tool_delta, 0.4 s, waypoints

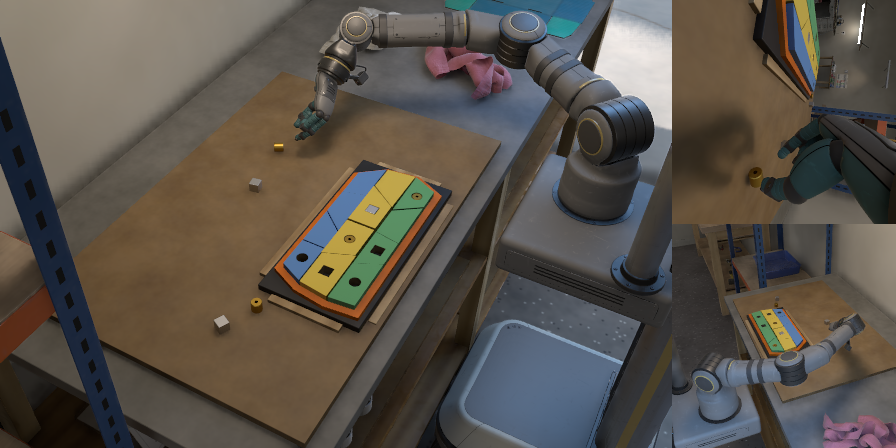R -62 897 1211, -67 74 -6, 8 0 -100, 17, tips 12 19 104, 13 60 105, 6 37 62. Base. Camera 1798, 1 69 73, 100 -1 0

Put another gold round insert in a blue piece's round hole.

R500505545504498504500t500501500i500499500m500500500 B500500500
